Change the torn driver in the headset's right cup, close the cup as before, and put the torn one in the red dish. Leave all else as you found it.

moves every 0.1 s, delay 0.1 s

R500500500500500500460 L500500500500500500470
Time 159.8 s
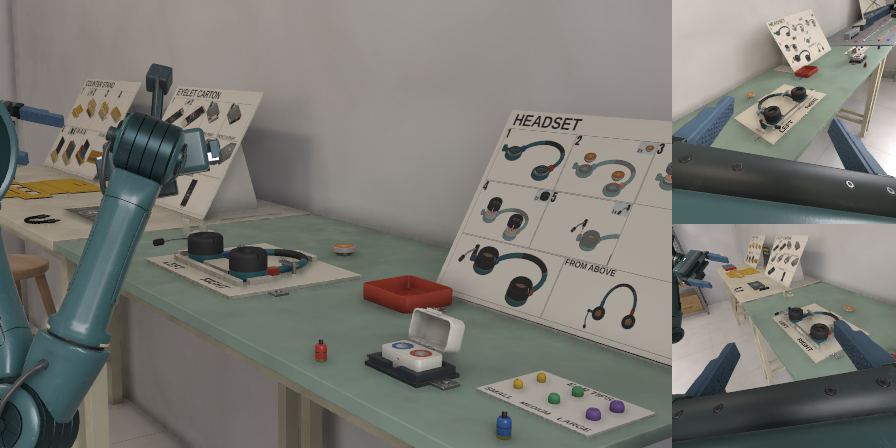C510 R444530540487519597597484516110e422586471 L382530624597517482477542412110e302589618

R504501503498500500460 L505500498499501502500
R510504508494501499460 L513500496499501505500
R517507513489502498468 L526500493498502509500
R522509517485503497500 L538500489496503513500
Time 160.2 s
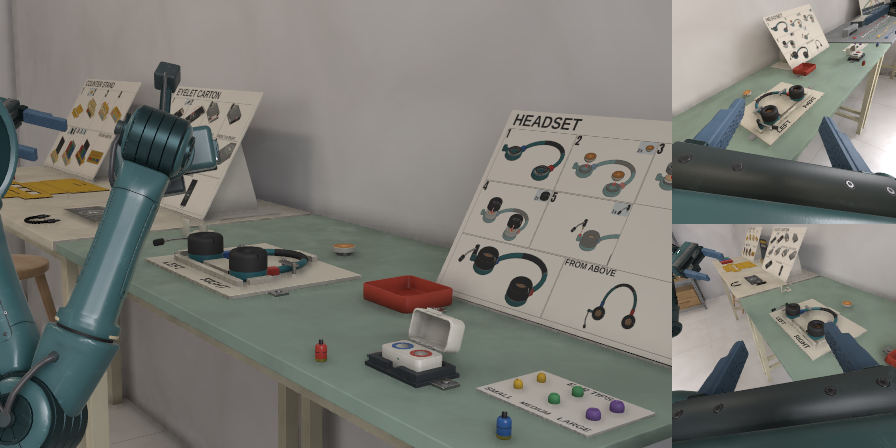C510 R448531543489528595597484516081e427582468 L388530623595523480472538412080e306586624

R526510518483503496500 L547502486495503517500e546472531
R526511517483504496500 L550504485495502518500e553471523
R526511515484504495500 L551507485495501517500e552472515
R525510514484504494500 L551509486496500517500e550474507
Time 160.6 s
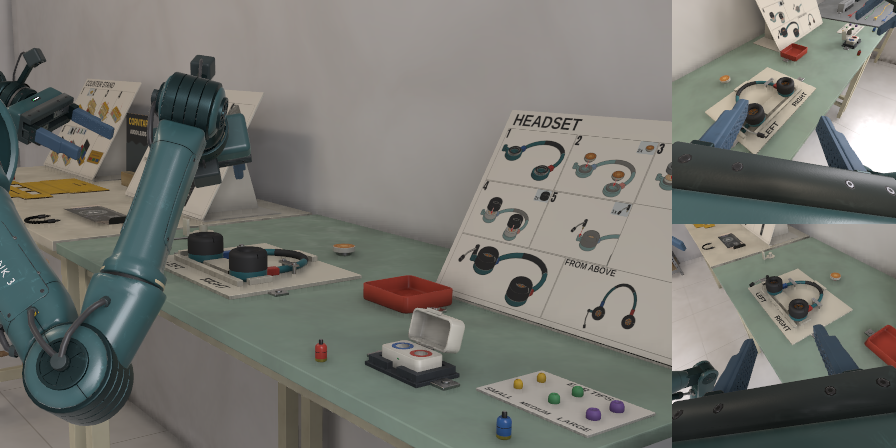C510 R459536551496551586597482516067e441567463 L409532616586545475461523411080e327574635

R524511512484505494500 L552511485497499516500
R523511509484506494500 L551513485497498515500
R522511507484506494500 L550517486498496514500
R521511506485506493500 L549519486498494513500
